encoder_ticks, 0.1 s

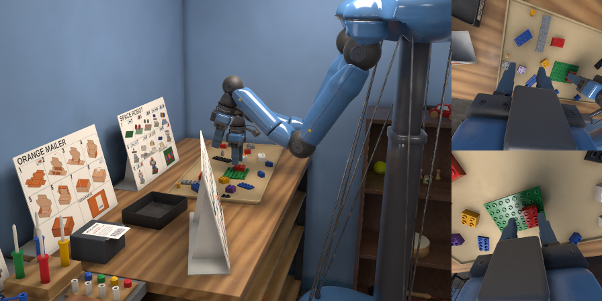R joints -4 14 95 0 -109 14, 518 -184 63, 0 0 -100, -17 -99 0, 43. L joints -18 24 107 0 -114 18, 562 58 207, 27 -9 -96, -1 -100 9, 44. Torso joints 715. Base. Camera 251 1839 706, 15 -95 -28, -99 -16 0
2000,2213,3125,2048,809,2208,43,1842,2316,3268,2049,750,2256,44,715,0,0,2048

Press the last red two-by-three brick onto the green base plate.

1970,2273,3041,2047,832,2460,43,1843,2316,3267,2049,750,2255,44,715,0,0,2048
